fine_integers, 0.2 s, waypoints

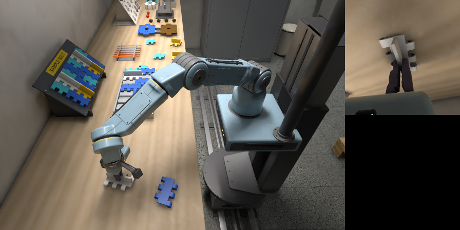R 606 403 39, 0 1 -100, 27 96 1, 5. Base. Camera 414 838 738, 0 -73 -68, -100 0 -1
60608,40324,3903,-4356,-31076,-186,489,0,0,0

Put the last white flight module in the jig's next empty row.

60603,39324,7903,-4353,-31088,-66,31,-5,21,0
